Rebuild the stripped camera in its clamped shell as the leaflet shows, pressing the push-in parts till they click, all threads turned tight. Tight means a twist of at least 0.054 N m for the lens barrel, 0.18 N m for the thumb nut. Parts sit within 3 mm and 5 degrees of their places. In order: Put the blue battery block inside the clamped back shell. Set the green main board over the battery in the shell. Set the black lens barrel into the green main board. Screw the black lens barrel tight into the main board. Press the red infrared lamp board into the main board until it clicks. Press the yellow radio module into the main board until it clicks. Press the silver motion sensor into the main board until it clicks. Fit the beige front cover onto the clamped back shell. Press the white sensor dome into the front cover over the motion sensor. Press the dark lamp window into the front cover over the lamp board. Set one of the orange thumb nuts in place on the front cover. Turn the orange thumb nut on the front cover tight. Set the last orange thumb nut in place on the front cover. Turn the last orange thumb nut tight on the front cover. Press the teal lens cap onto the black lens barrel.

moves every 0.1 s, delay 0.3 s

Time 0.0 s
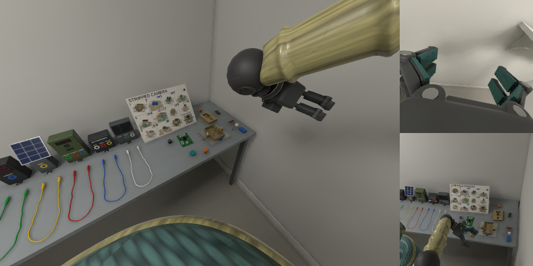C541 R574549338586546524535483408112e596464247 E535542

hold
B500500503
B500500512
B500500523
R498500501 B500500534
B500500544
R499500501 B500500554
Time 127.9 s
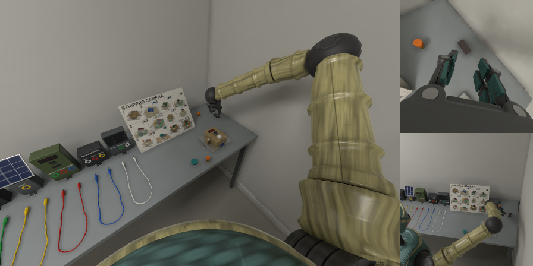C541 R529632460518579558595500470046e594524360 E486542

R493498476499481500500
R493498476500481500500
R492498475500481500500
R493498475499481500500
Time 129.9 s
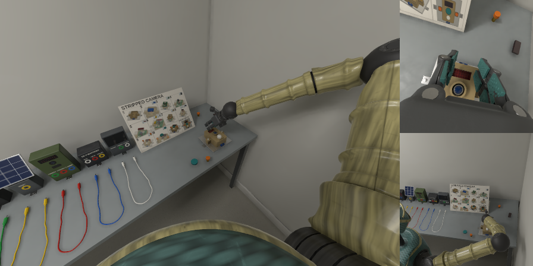C541 R519638425464580549581500559046e623524344 E486542

R502481509500508500500
R504486517500514500500
R506494522500517500500
R507500524500518500500
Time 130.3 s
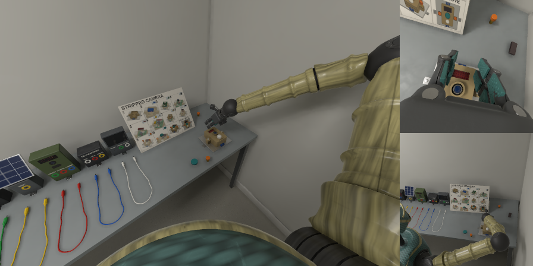C541 R519633426466580550582500557050e623521343 E486542

R507502524500519500500
R507502524500519499500
R506503523500519499500
R506502524501519500500
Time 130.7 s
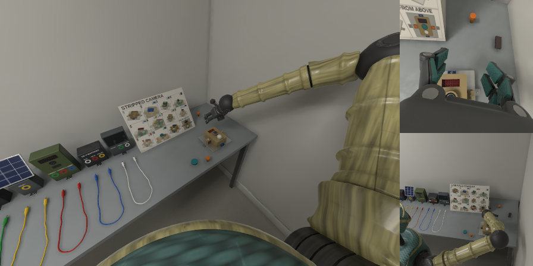C541 R522631436479580556594501534082e619521345 E486542

R507503524501519500500
R507502523500519500500
R506502523500519500500
R506502523500519499500
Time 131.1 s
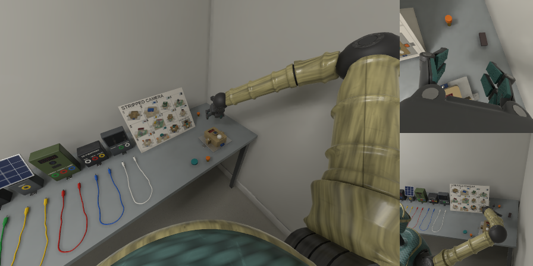C541 R525632447497580560600500505082e611523351 E486542

R507503523500519499500
R507502523501519499500
R507502522501518500500
R506502523500519500500
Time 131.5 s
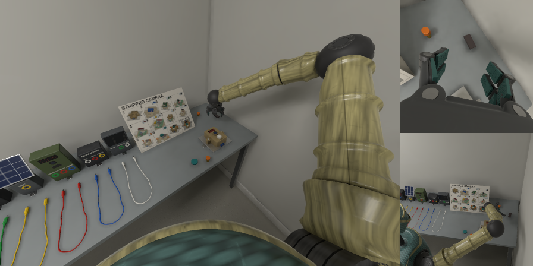C541 R528634457514580558597500476082e601524357 E486542

R506502523500519499500
R506502523500518499500
R507503522500518500500
R507502523501519500500
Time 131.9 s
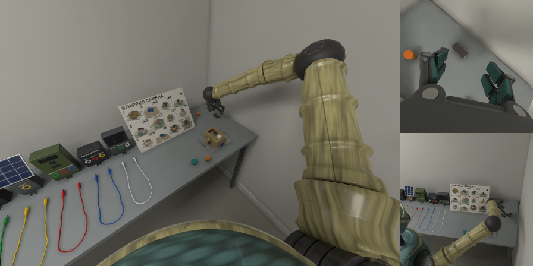C541 R531635467530580551586500449082e589528363 E486542

R506502523501519499500
R506503523500518499500
R506506521500517500500
R506510519501516500500
